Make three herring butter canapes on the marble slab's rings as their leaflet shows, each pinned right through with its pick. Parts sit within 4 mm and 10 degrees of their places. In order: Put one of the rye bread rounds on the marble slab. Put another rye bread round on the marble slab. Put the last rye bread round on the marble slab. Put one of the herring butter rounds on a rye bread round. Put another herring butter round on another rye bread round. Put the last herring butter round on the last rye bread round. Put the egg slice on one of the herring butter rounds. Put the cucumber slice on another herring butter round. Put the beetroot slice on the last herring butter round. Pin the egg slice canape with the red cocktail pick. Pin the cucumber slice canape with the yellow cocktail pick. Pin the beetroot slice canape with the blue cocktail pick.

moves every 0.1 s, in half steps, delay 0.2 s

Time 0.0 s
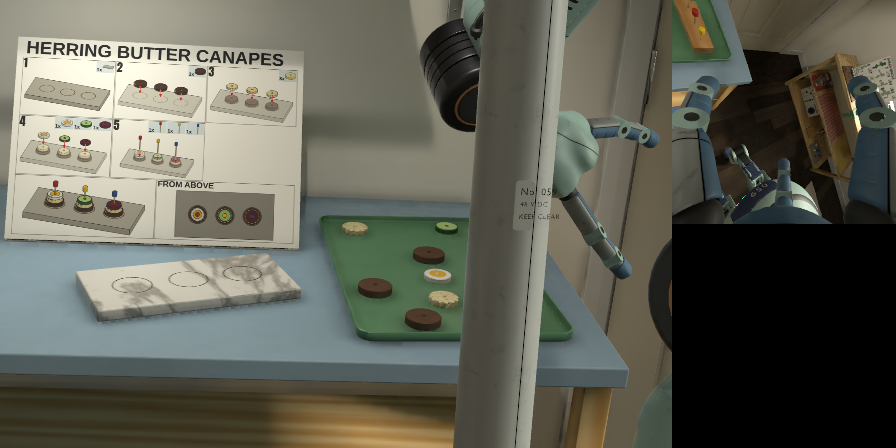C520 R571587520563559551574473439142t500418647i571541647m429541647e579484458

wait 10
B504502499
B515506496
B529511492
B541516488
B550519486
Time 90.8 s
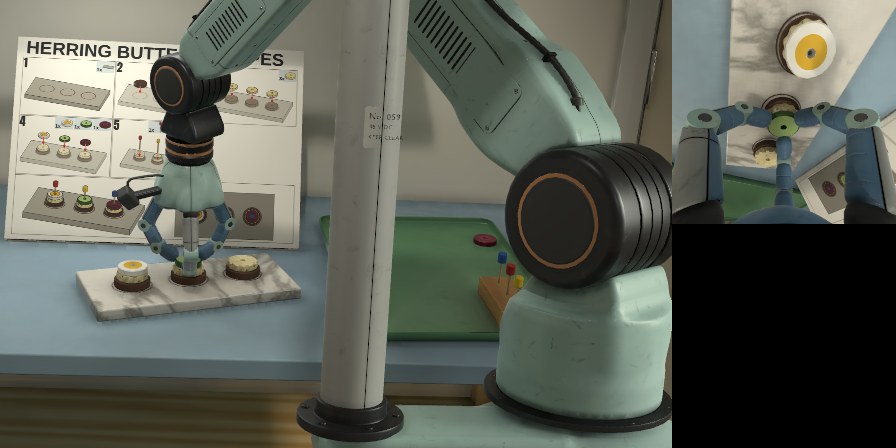C520 R459641591499600510481490598028t500477632i519510633m481511633e511524540

hold
Rt500503499i495498498m503497498
Rt500499500i499500500m501500500
Rt500498500i502501500m498501500
Rt500495500i504502500m496502500
Rt500491501i510506500m491505500
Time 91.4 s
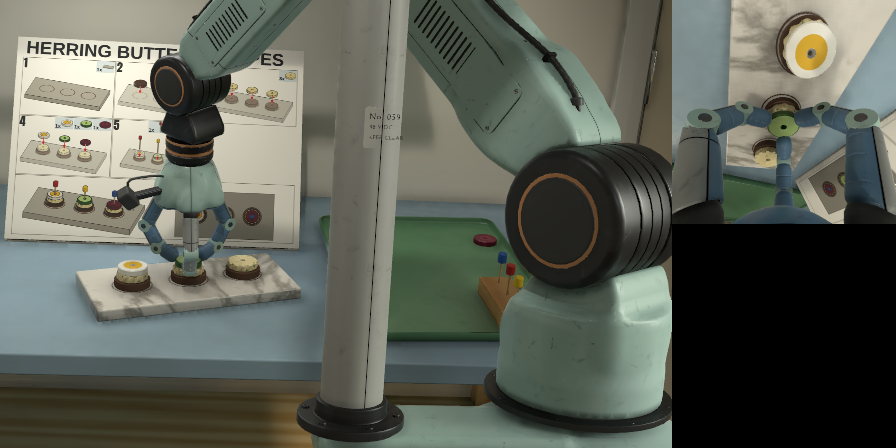C520 R459641591499600510481490598028t500477632i519510633m481511633e511524540

Rt500493500i508505500
Rt500496500m495503500
hold
R503492500i500501500
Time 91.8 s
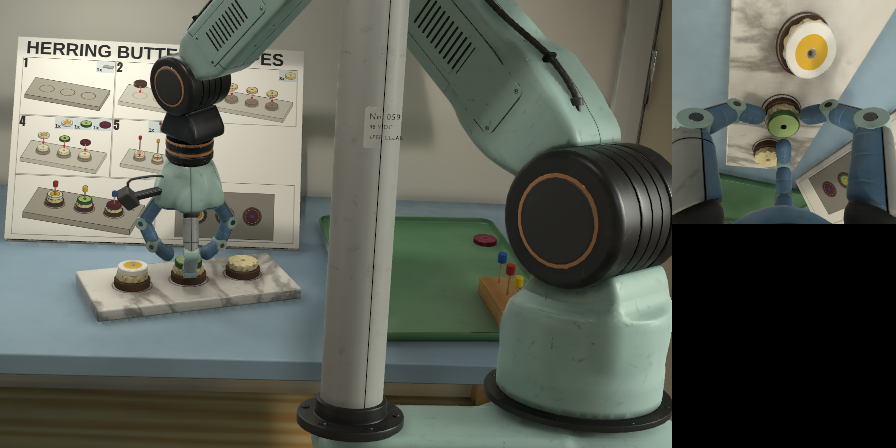C520 R459641591499600510481490598046t500468633i527515633m473515633e511524540

R507480502
R524478512500498500500
R548484524499494498500
R570492537499492498500
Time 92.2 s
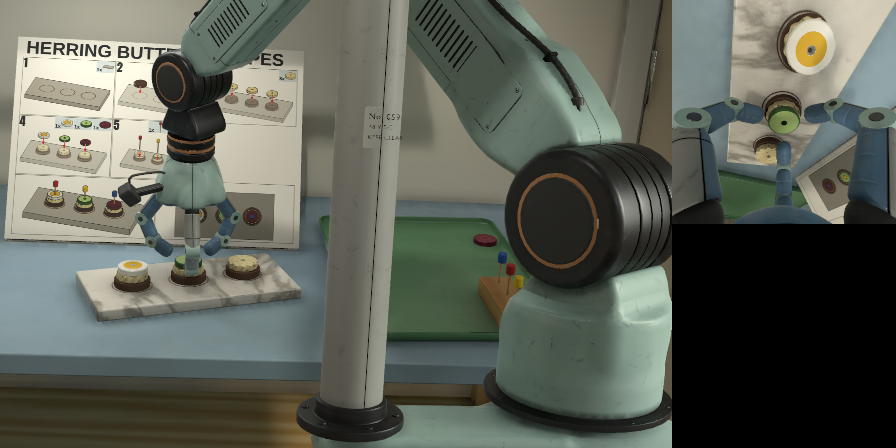C520 R460639591499600510481490598048t500468633i528516633m472516633e512523539

R585500544497490500500
R592506546497488500500
R593506548497488500500
R593506548499488498500
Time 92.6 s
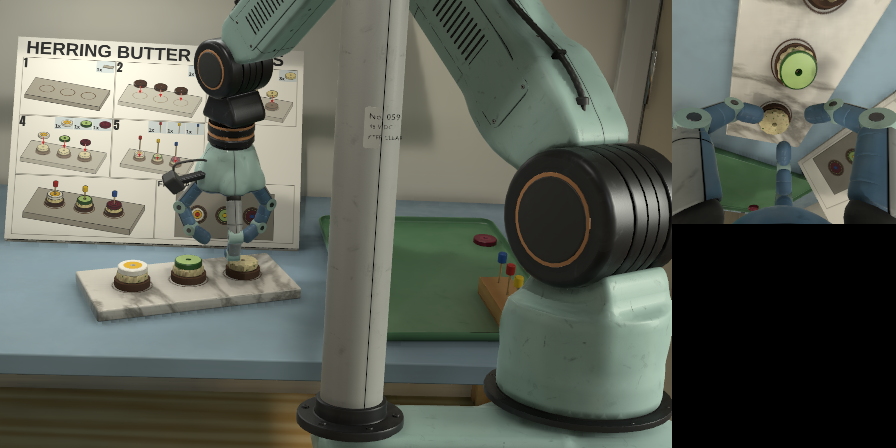C520 R476637600499600508474492596048t500468633i528516633m472516633e522520544

R593506548499488498500
R592506546498490497500
R592508546496490498500
R593508548497488500500
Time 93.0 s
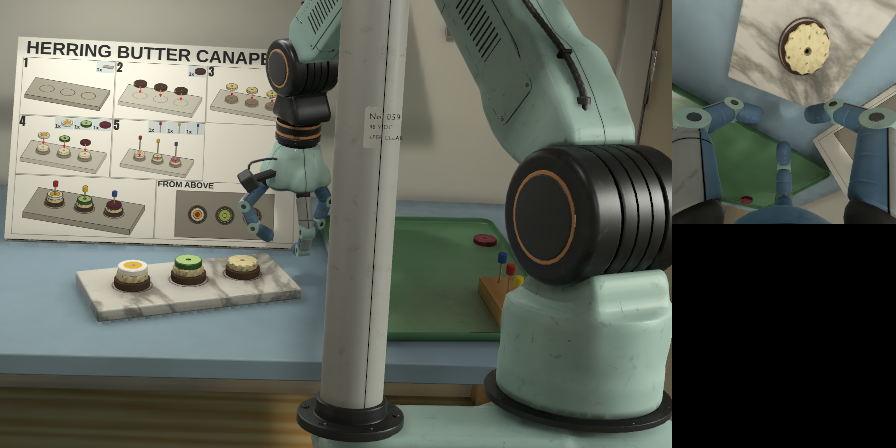C520 R494638610499600507466493594048t500468633i528516633m472516633e530520548

R595508546499488498500
R593506548499488498500
R593506548499488498500
R593506548499488498500
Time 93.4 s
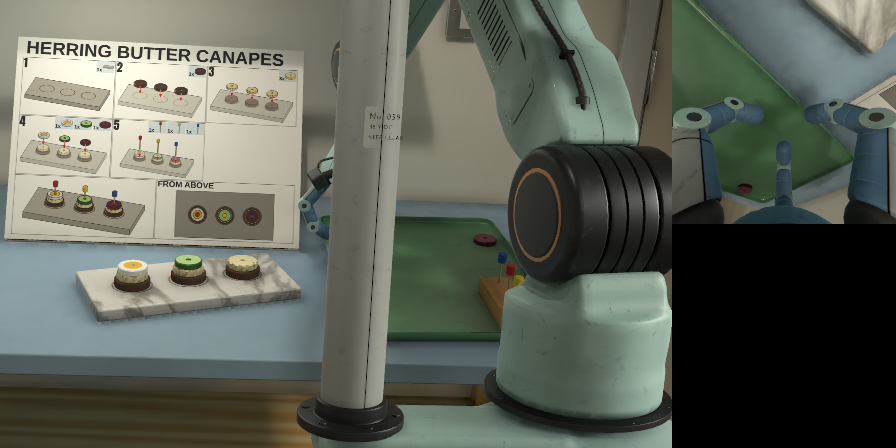C520 R517640621499600504457496590048t500468633i528516633m472516633e542524555

R593508548499490498500
R594508549499490498500
R593508548496488498500
R591508544498488497500
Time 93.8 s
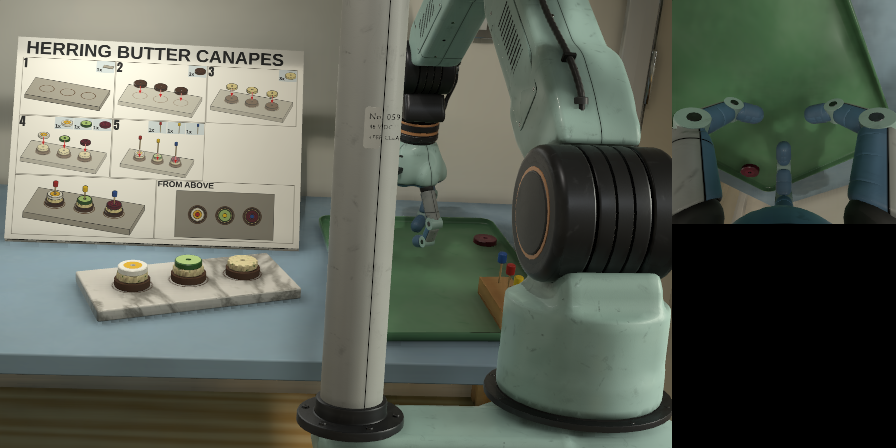C520 R535641631499600503450497587048t500468633i528516633m472516633e549528560

R584506542499490498500
R569504536500492500500
R552504526500494500500
R532504516499496498500
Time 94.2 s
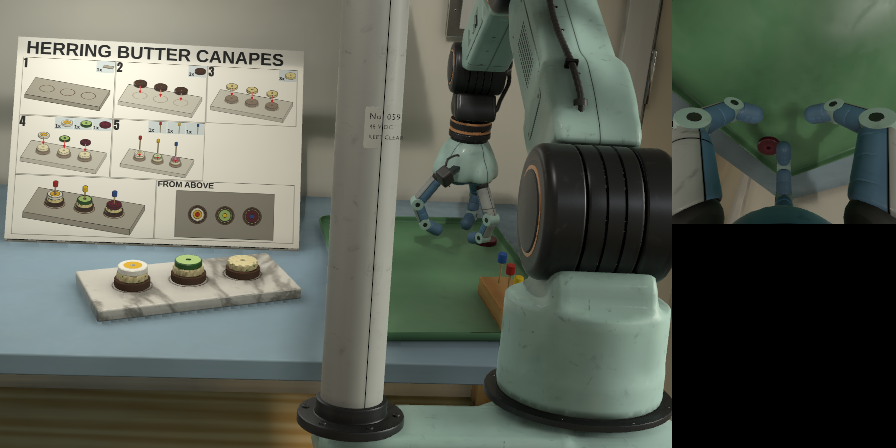C520 R557643642500600500442500582048t500468633i528516633m472516633e560539566

R512502506
hold
hold
R500500500
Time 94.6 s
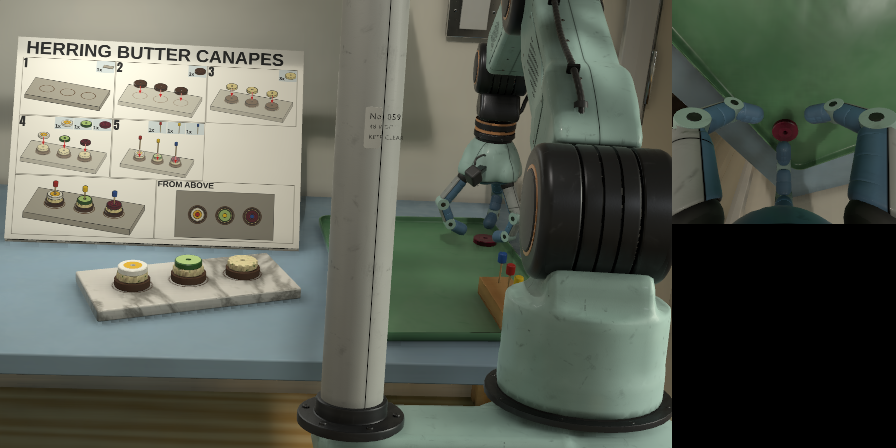C520 R563644645500600500440500580048t500468633i528516633m472516633e562542568

R501502502
R500506503
R498510504
R498510504
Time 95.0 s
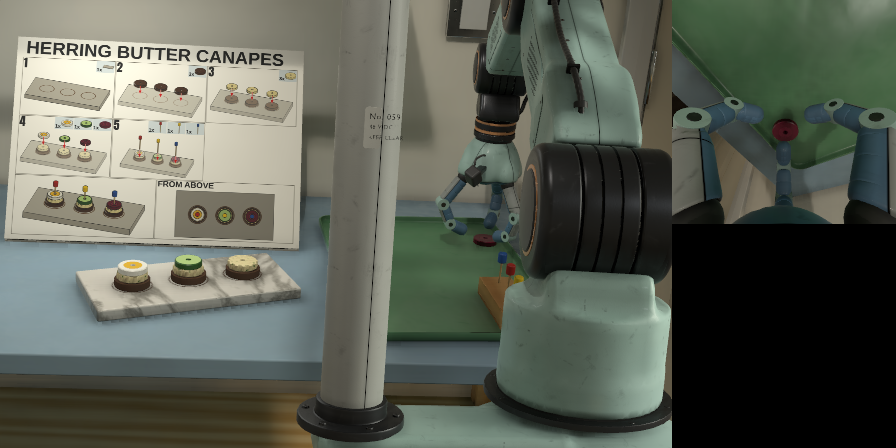C520 R563644646500600500440500580048t500468633i528516633m472516633e562542568

R500512503
R501512502
R500510500
R500508500
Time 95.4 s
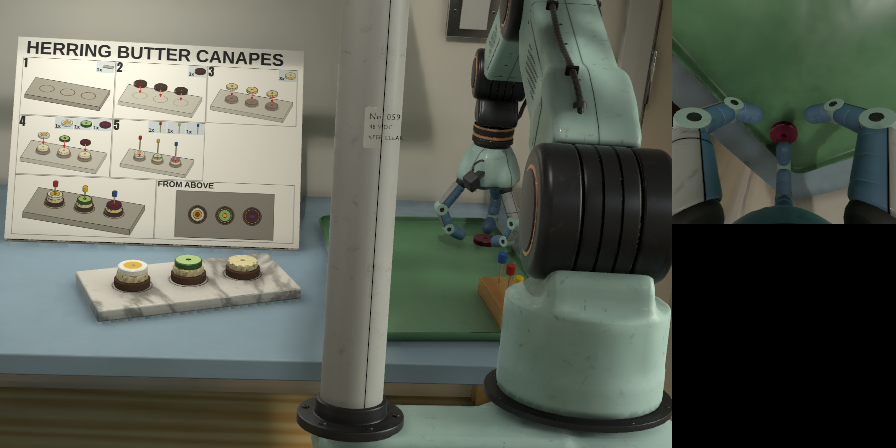C520 R562646646500600500440500580048t500468633i528516633m472516633e562544569

R500508500
R500506500
R500500500
hold
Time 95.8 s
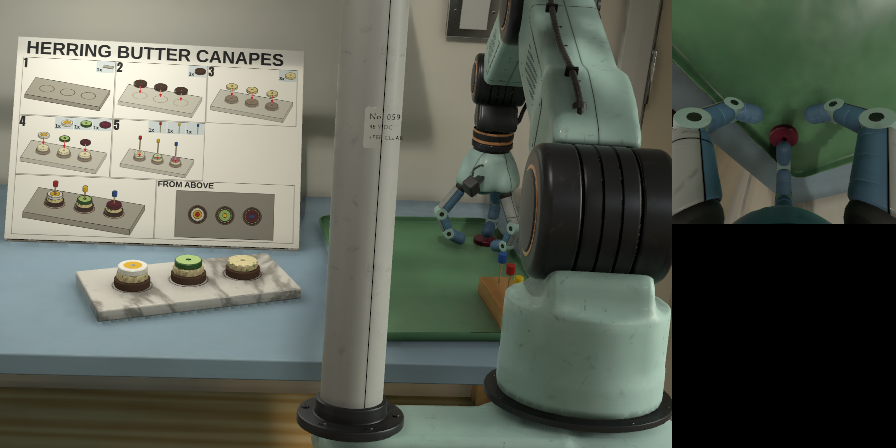C520 R562648646500600500440500580048t500468633i528516633m473515632e562545569

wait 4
R500502500
R497504500
R493504498
R488502494m500501501
R482502493
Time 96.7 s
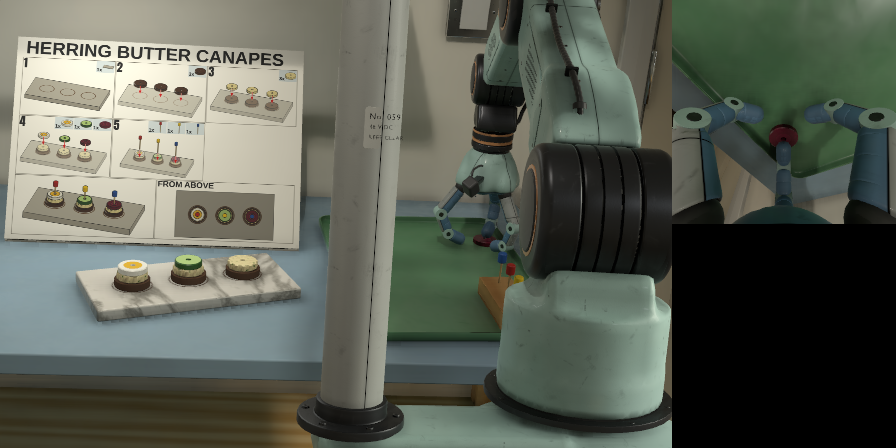C520 R562648646500600500440500580048t500468633i528516633m472515632e562545569

R482502493
R485502494500500500500
R489500496
R493494498
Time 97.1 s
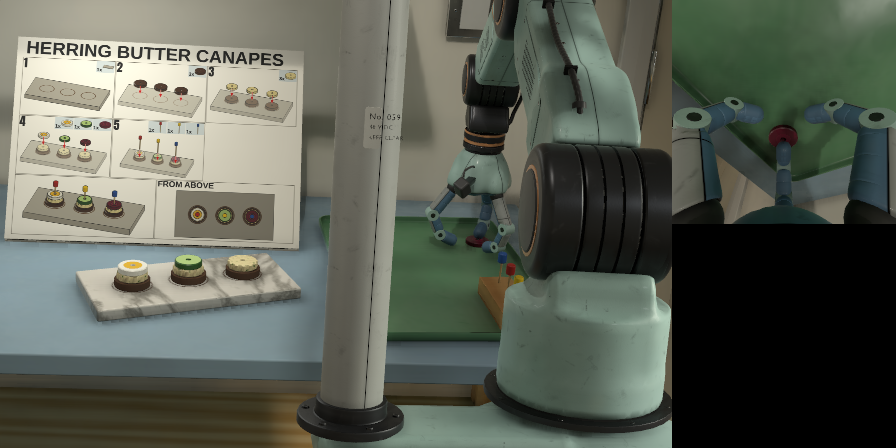C520 R559648645500600500440500580048t500468633i528516633m472516632e560544568

R498488501m500501501
R505486506500498500500
R508486514m500499500
R510492520500498500500
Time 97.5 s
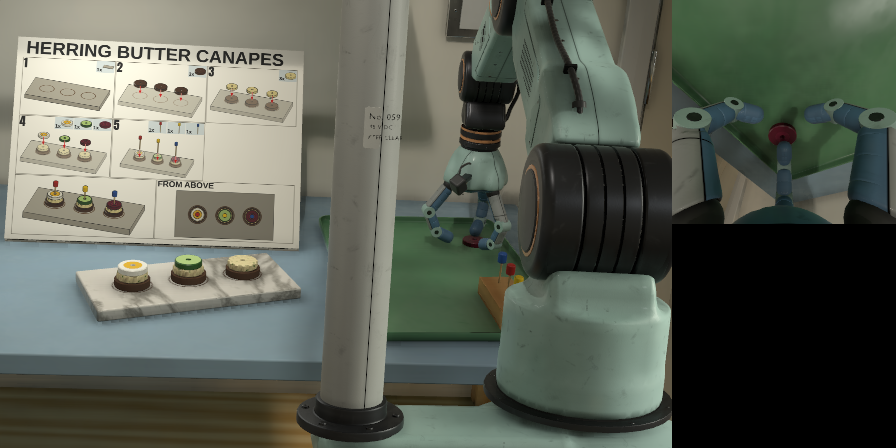C520 R558646645500600500440500580048t500468633i528516633m472517633e559542568

R512498523
R512502519500496500500
R508500514
hold
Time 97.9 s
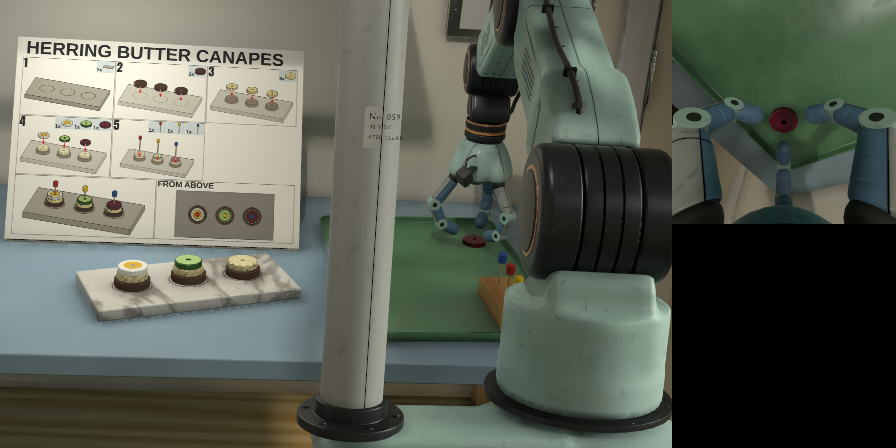C520 R560645649500600500438500578048t500468633i528516633m472516633e561547570

hold
hold
R498502501
R498508501501500502500
R498510501
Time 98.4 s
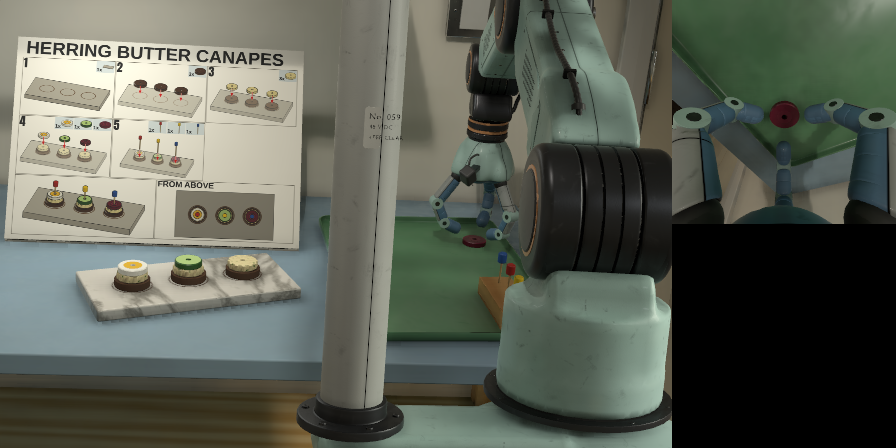C520 R561645650500600500438500578048t500468633i528516633m472516633e561548570

R500510500
R500510500
R500512500
R500510500
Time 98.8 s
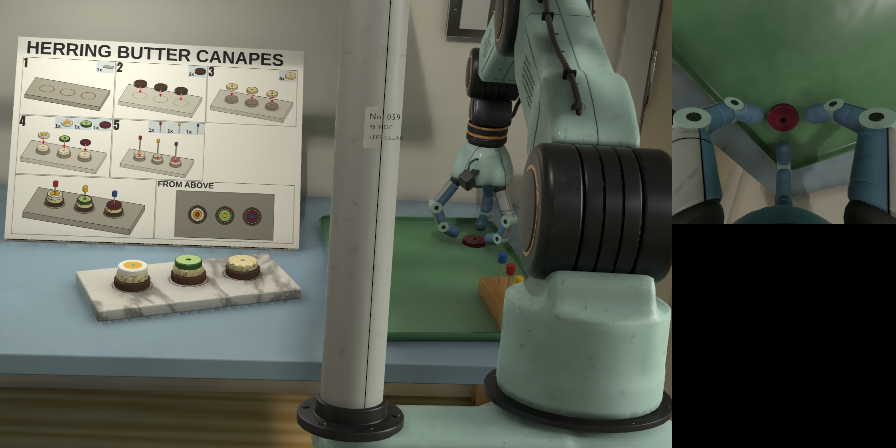C520 R560647650500600501438499578048t500468633i528516633m472516633e561549570

R500510500
R500508500
R500508500
R500508500
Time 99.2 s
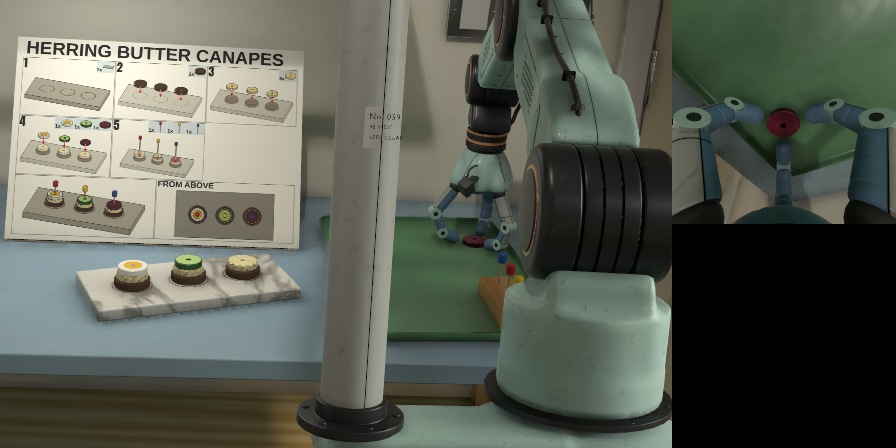C520 R560649650500600501438499578048t500468633i528516633m472516633e561550571

R500500500
Rm500501500
hold
hold
hold
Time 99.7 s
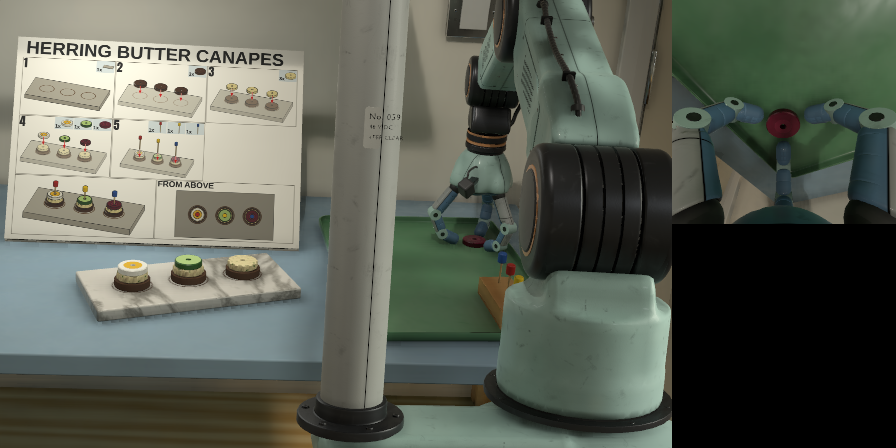C520 R560649650500600501438499578048t500468633i527516633m472516633e561551571

Ri500499500
Rt500505500i496497500m504497500
hold
Ri495497500m504497500
Rt500506500i495498500m504498500
Rt500506500i495498500m505498500
Ri495497500m504498500
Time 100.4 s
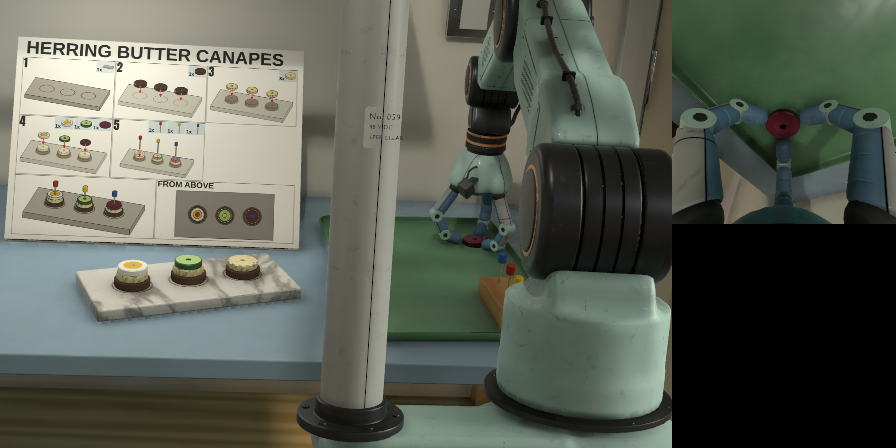C520 R560649650500600501438499578038t500473633i523513633m476513633e561551571

Rt500499500i498499500m504497500
Rt500499499i498498498m502499498
Rt500502498i495497497m505498497
Rt500504497i494497496m506498496
R500498500t500503499i495498498m504498498
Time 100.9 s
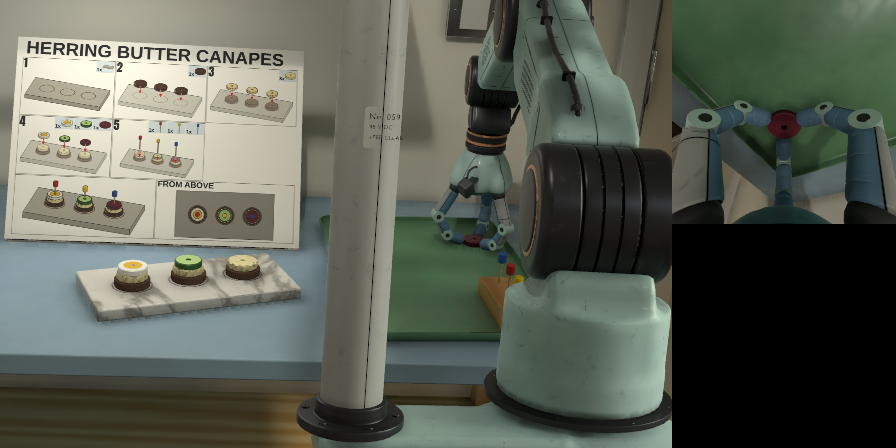C520 R560649650500600501438499578031t500476633i520512633m479511633e561551571

R499486498
R495472496i496498498
R476462488500502500500
R455462474
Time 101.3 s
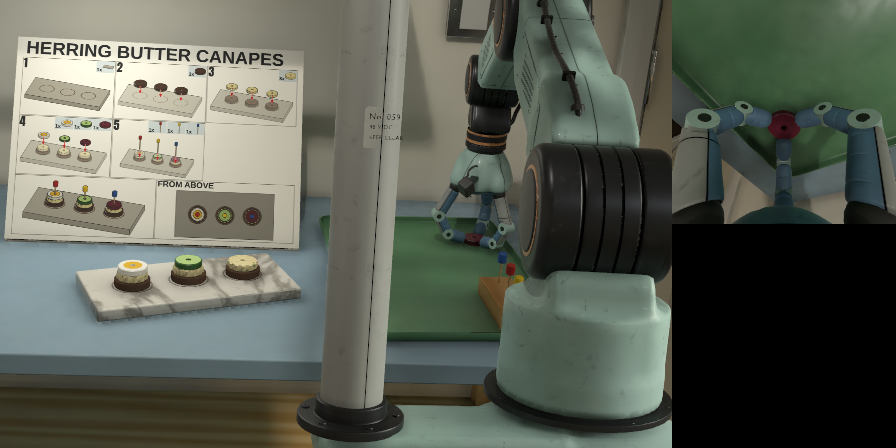C520 R560648650500600501438499578029t500477632i519511632m480511632e561550570

R436466461500504500500
R421478454
R416484451498504501500t500502498
R412488449497506500500t500503498i496497497m504498498
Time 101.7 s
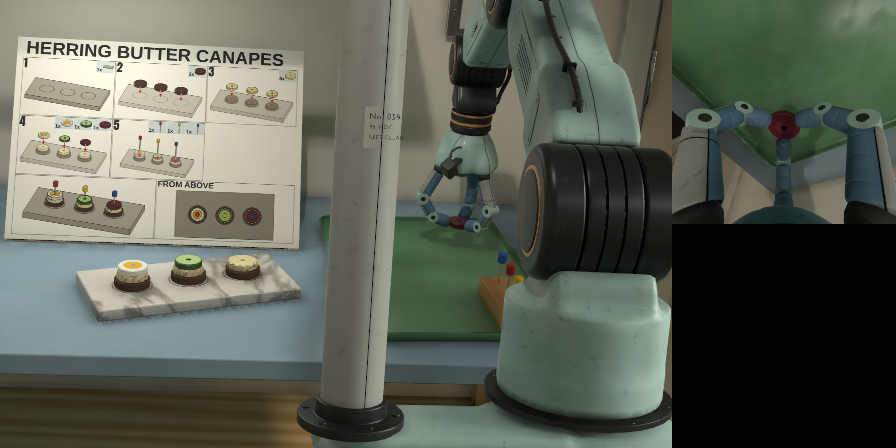C520 R549640643500600501439499580029t500477632i519511632m481511632e554536565

R413488448499506498500i495497497
R413490448500506500500m505497498
R413490448498506501500
R413490450498504501500
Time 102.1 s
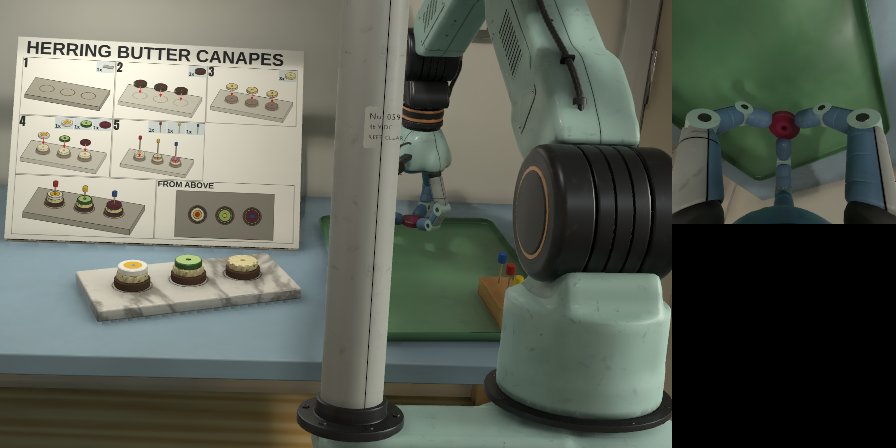C520 R533638633500600501442499582028t500477631i519510631m481511632e547529560

R412488449498504501500
R412490449498504501500m504497497
R414490449500506500500
R414490449500506500500
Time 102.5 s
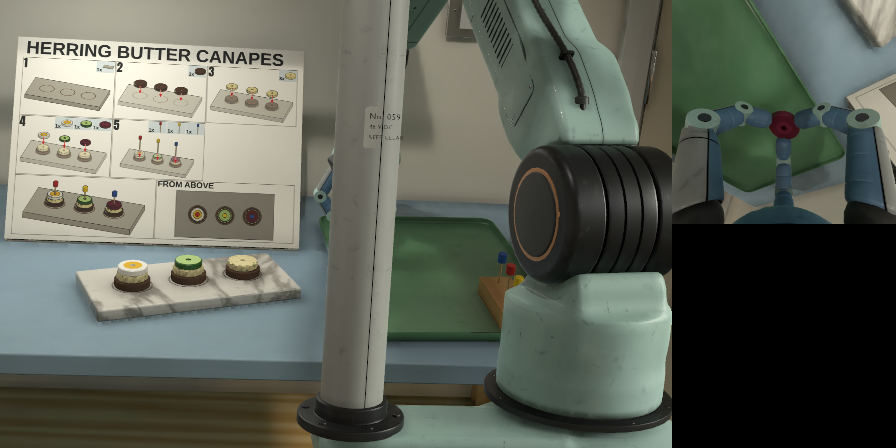C520 R514635622500600501445499584027t500477631i518510631m481510632e539523554

R413488450498504501500i497498499m503498498
R413488450498504501500t500502499i498499500m502499499
R421492452498504501500m503499499
R429492456500504500500m502499499
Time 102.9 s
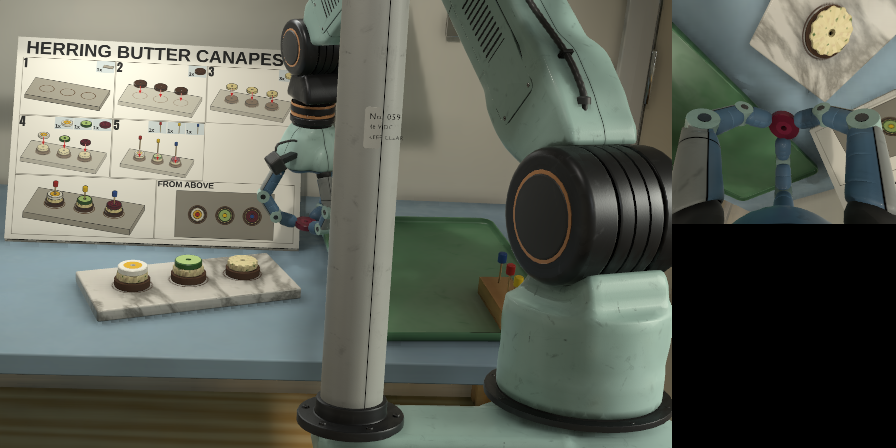C520 R494633610500600501449499586027t500477632i518510631m481510631e530520548

R446494468i498498498
R460496477498502501500
R479498488
hold
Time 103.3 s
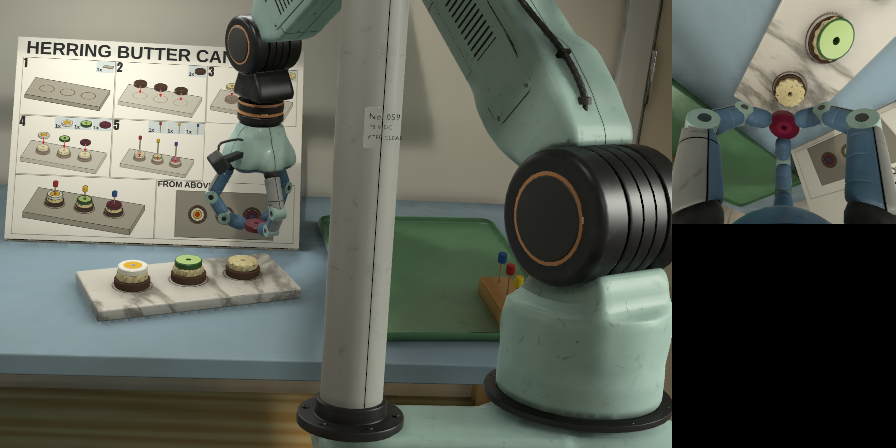C520 R478631600501600501451500587028t500477632i519510632m481510632e522519543

hold
hold
R500512500
R500524500
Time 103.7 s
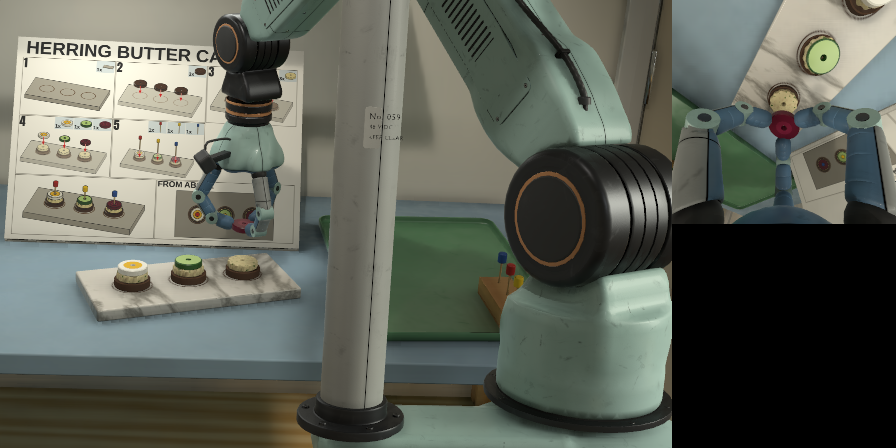C520 R477631599500600500452500588028t500477632i519510631m480510632e522519543

R501532502
R503534500
R502530499501500502500
R500524500
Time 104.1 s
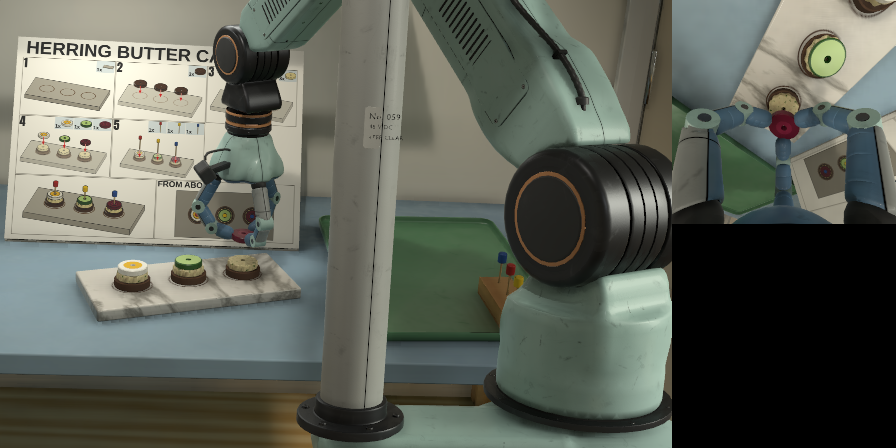C520 R477635599500600500452500588028t500477632i519510631m480510632e521521544

R498516501
R500510500
hold
R500502500
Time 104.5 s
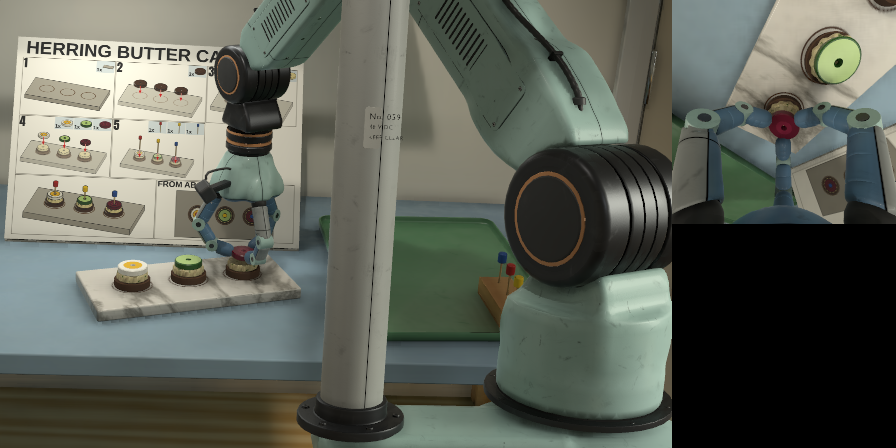C520 R477641599499600500452499588028t500477632i519510631m480510632e520524546

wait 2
R500500500
hold
Rt500501499i498499500
Ri499500500m501499500
Rt500499500i501501500m499501500
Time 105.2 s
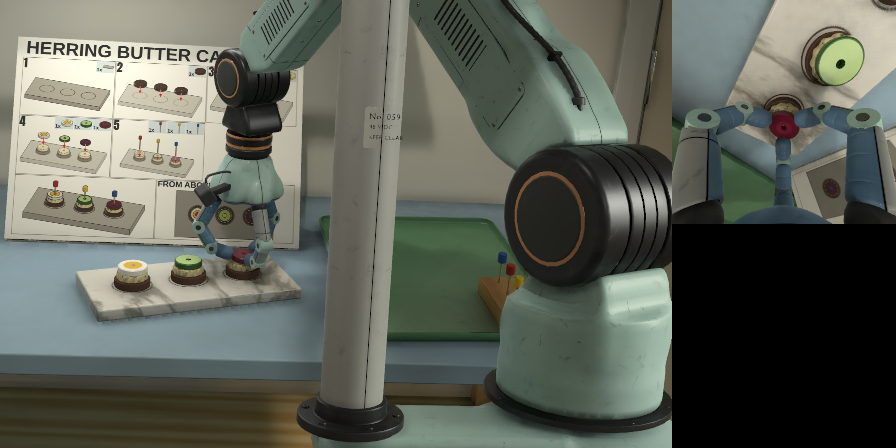C520 R477641599499600501452499588028t500477632i519510631m480510632e520524546

Rt500497500i503501499m497502500
Rt500495501i504502500m495503500
Rt500492500i508505500m493504500
Rt500494501i506504501
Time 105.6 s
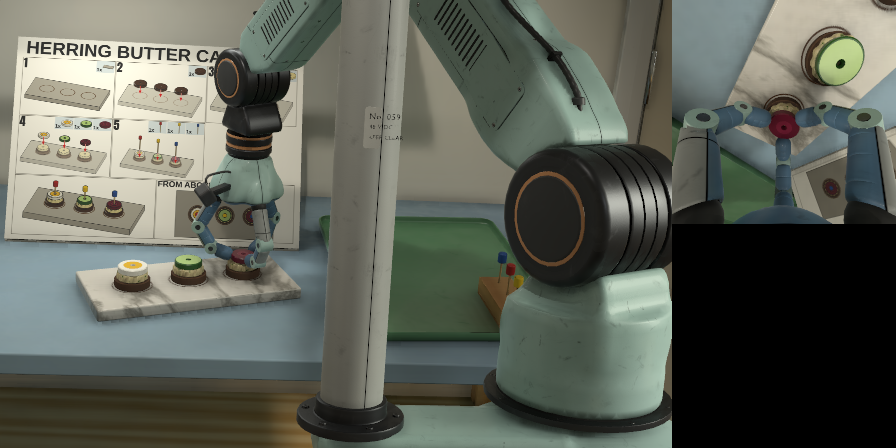C520 R477641599499600501452499588031t500476632i520511632m479511632e520524546

Ri504503501
R500498500m499502501
R500486500
R506472498
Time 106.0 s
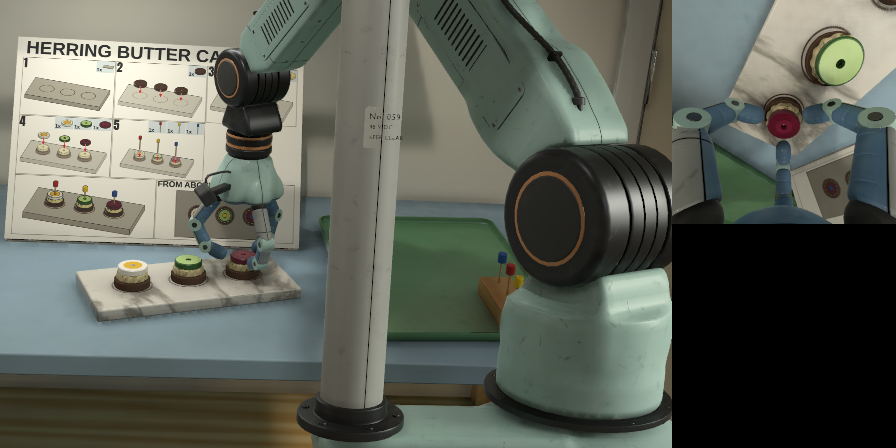C520 R477641599499600501452499588047t500468633i527515632m473515632e520524546

R526464495
R552462493500498500500
R577470490499496498500
R595480486499496498500
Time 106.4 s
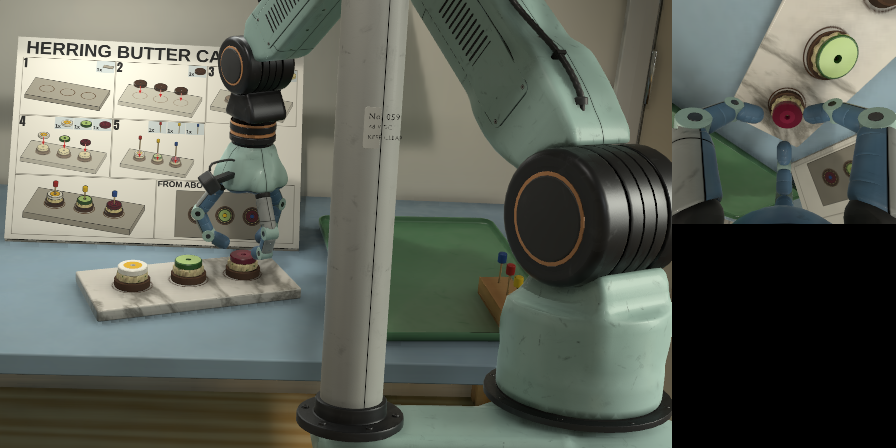C520 R479636598499600501452499588047t500468633i527515633m473516633e522520544

R602488486499496498500
R602492486499496498500
R602492486499494498500
R600492487
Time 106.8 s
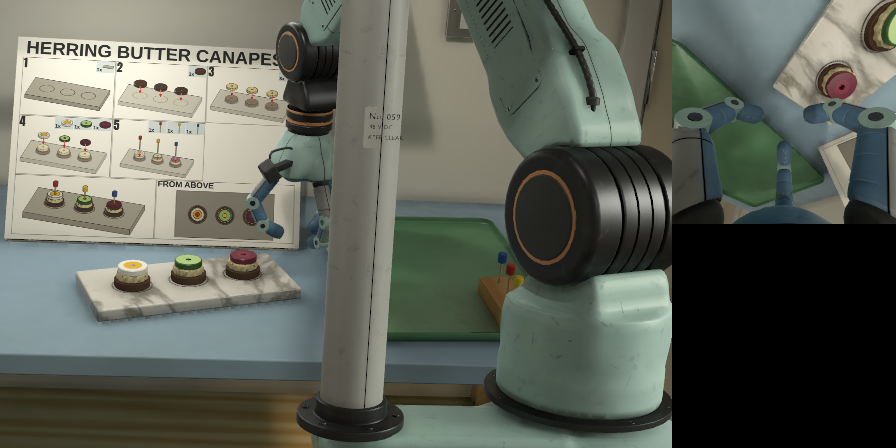C520 R499631596500600501449499586047t500468633i527515633m473516633e533511541

R599494486499496498500
R602494486500496497500
R602494486500496497500
R600492487500496500500
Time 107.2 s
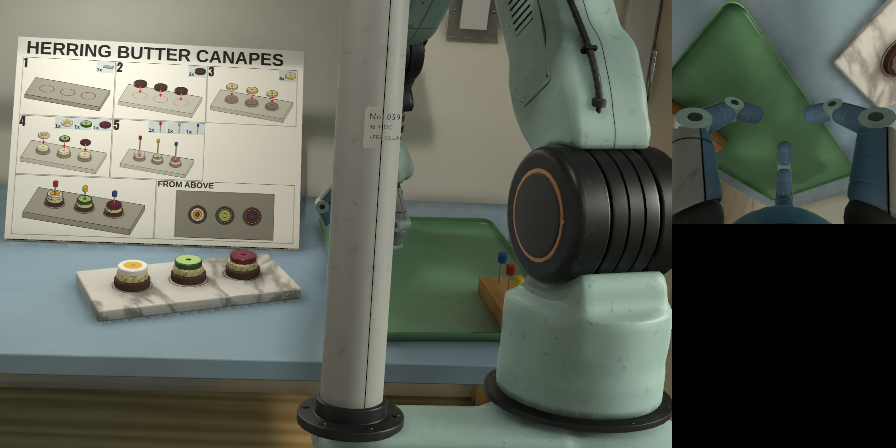C520 R521630594500600500446500584047t500468633i527515633m473516633e544504537

R602492486499494498500
R599494486
R590498487499496498500
R582502489
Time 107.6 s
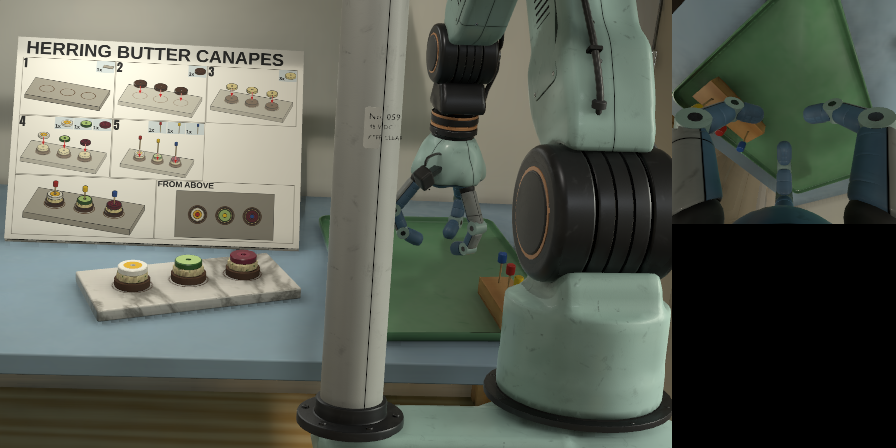C520 R544628591500600500443499582047t500468633i527515633m473516633e554500534

R563508490500498497500
R541512494500498497500
R519510498
hold
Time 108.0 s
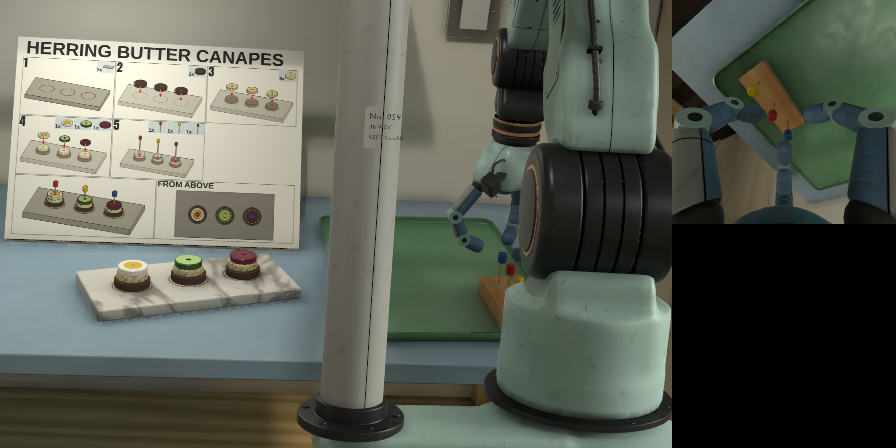C520 R563629589500600500441500580047t500468633i527515633m473516633e561499533

hold
hold
R500504500t500511500i490495500m510494500
R500510500498498501500
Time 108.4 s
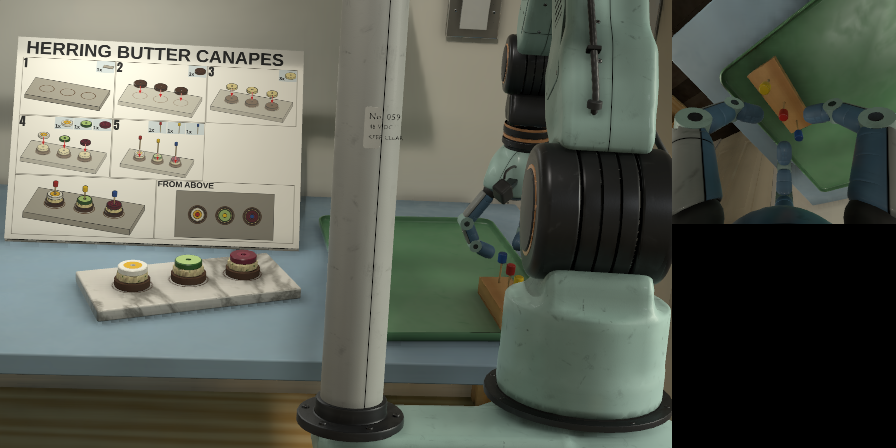C520 R564630589501600500440500580047t500468633i527515633m473516633e562500534

R500516500t500506500i495498500m505497500
R501518502501500502500t500504500i496498500m504497500
R500518500t500500499i498499498m502498498
R500518500t500502498i495497497m505497497
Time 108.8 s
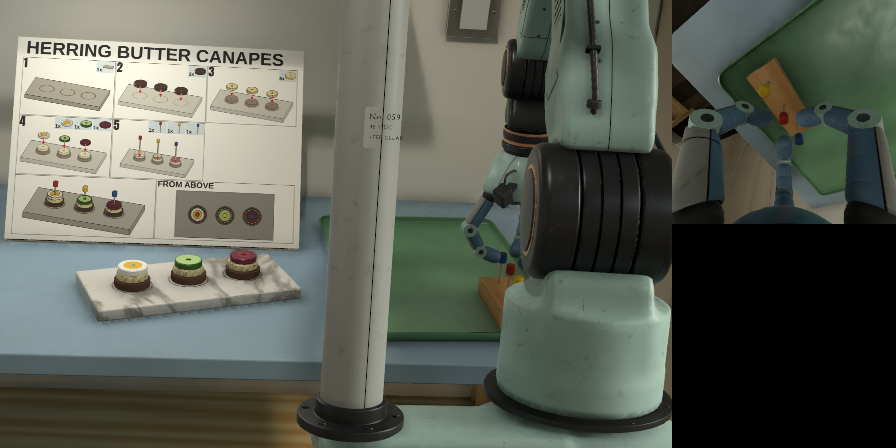C520 R564632589500600499440501580029t500478633i519511633m481511633e562501535

R500514500t500499499i499499499m502499499
R500508500t500501499i497498499m503498499
Rt500500501i501500501m500500501
Rt500502500i498499499m502499499
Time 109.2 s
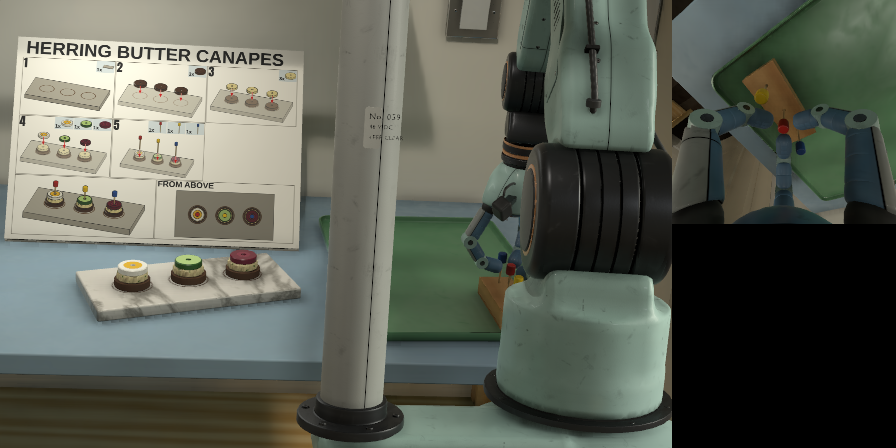C520 R564636589500600500440500580023t500479631i516510631m484509631e562502538

Rt500501501i502501501m498501501
Ri502501502
Rt500504501i498499502m503499502
Rt500505501m503498501
Rt500505500i496498500m504498500
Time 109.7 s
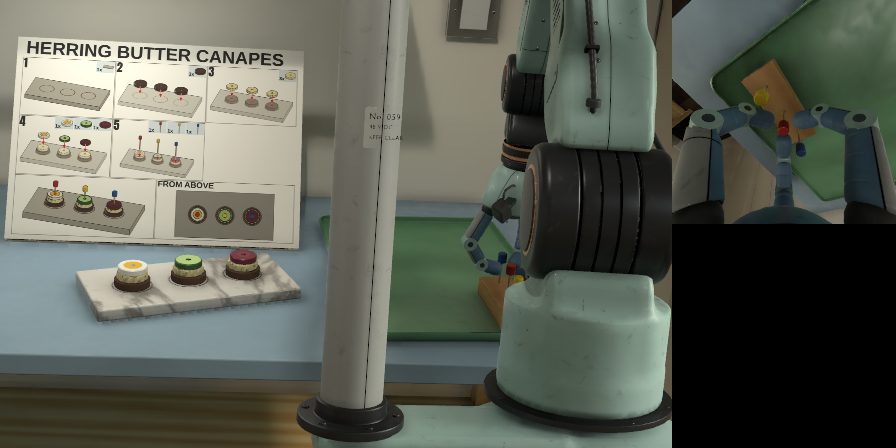C520 R564636589500600500440500580023t500480632i517510632m484509632e562503538

Rt500505500i495497500m505497500
Rt500504500i495497500
Rt500504500i495497500m504498500
Rt500500499i499499499m501500499
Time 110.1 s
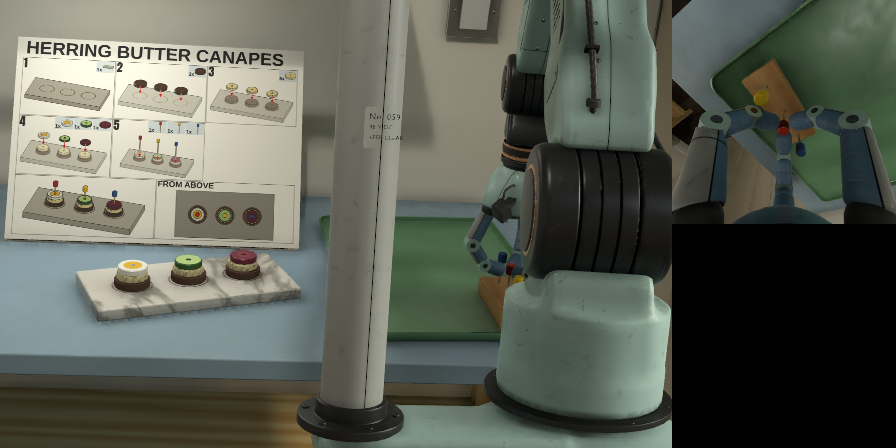C520 R564636589500600500440500580011t500487633i512507633m489507633e562503538

Rt500502498i497498497m504498497
Rt500504497i494497495m506496495
Rt500505497i493496495m507496495
hold
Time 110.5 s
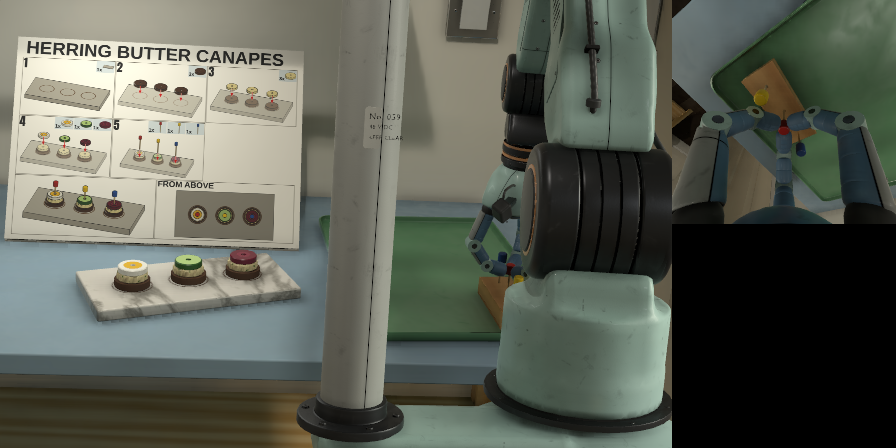C520 R564636589500600500440500580008t500487632i511506633m490506633e562503538

R500494500
R500484500
R500474500
R497466500
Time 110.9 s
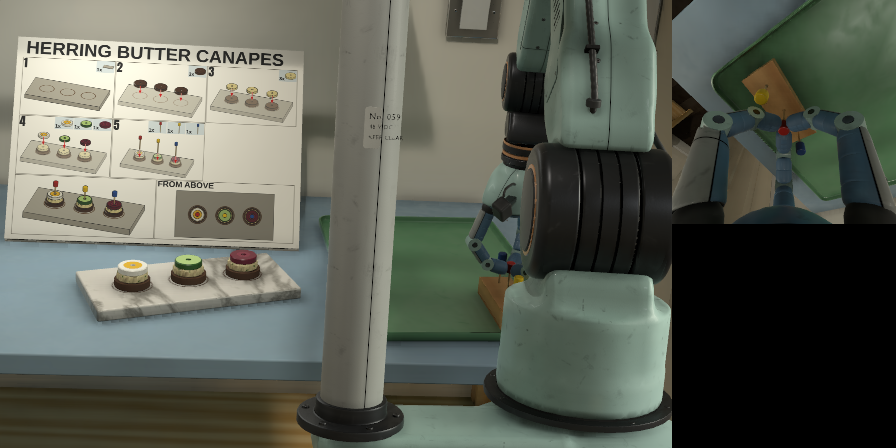C520 R564635589500600500440500580007t500488632i510506632m490505632e562502537

R484458499
R464454499
R434466499
R412480499
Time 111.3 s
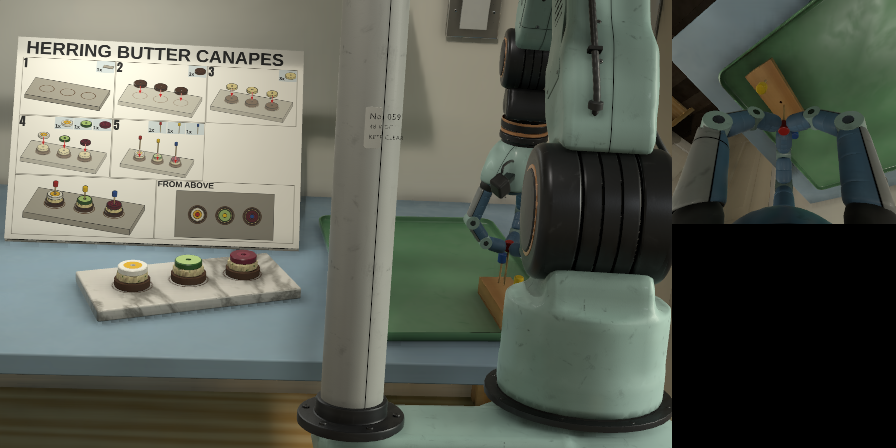C520 R562627588500600501440499580007t500488632i510506632m490505632e561499532

R399490498
R396498498
R396500498
R396500498
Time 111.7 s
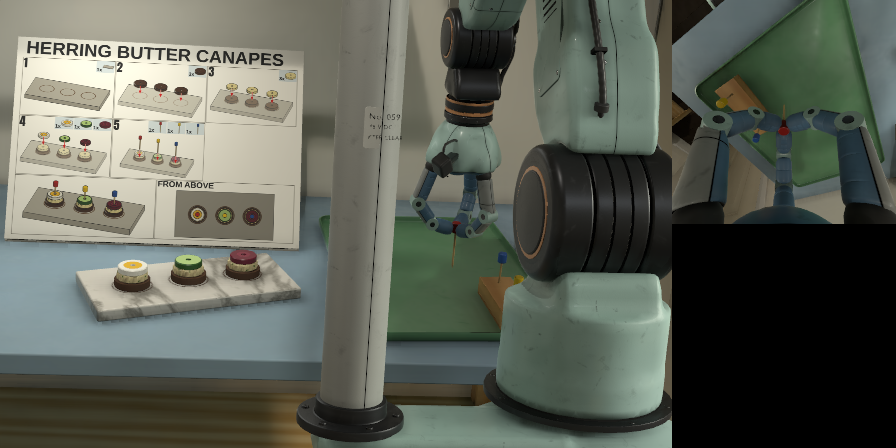C520 R542623588500600500440500580007t500488632i510506632m490505632e555497529

R396500498
R395502496
R396502498
R399500498498498501500
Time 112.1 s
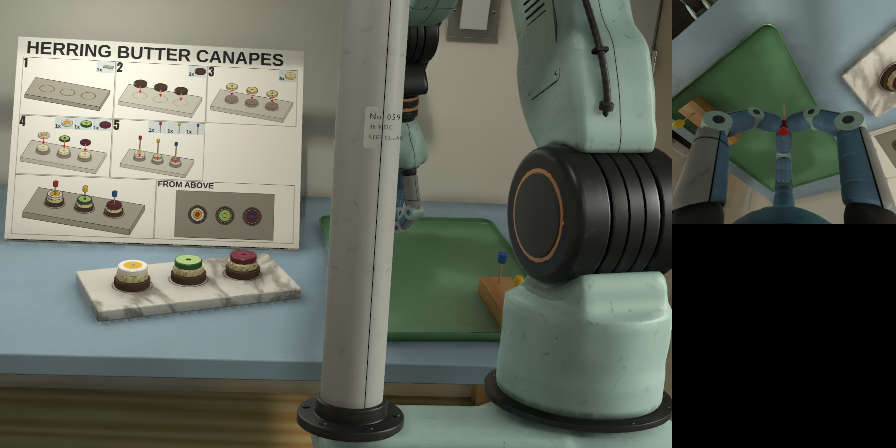C520 R516623586501600500440500580007t500488632i510506632m490505632e544499530

R396500498
R396502498
R396502498
R396500498
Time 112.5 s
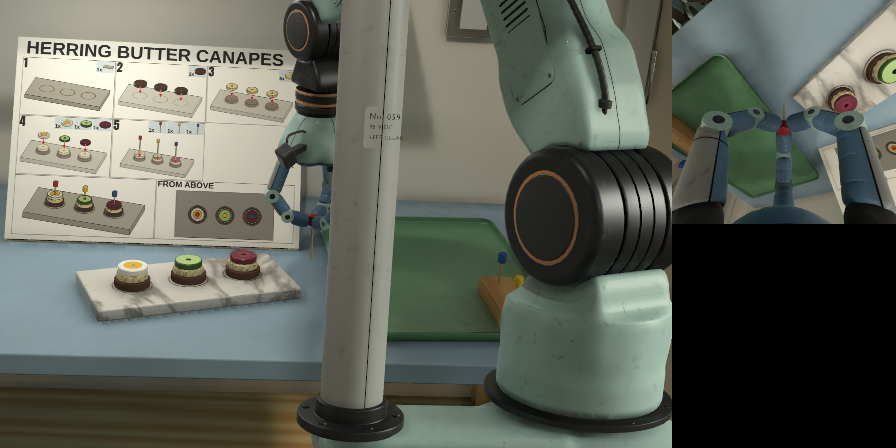C520 R493623585501600500440501580007t500488632i510506632m490505632e533504533

R396500498
R396500498
R398500497
R396500498
